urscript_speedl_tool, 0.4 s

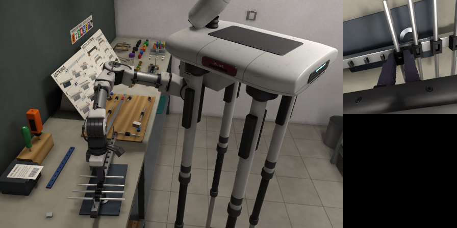R -234 801 818, 0 100 -1, 1 -1 -100, 15. Base. Camera 917, 2 53 85, 100 -4 0

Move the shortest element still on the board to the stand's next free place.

speedl(in_tool([0.000, -0.001, 0.029, 0.00, 0.00, 0.00]), a=5)
rq_move(197)
set_base([0.000, 0.000, 0.000])
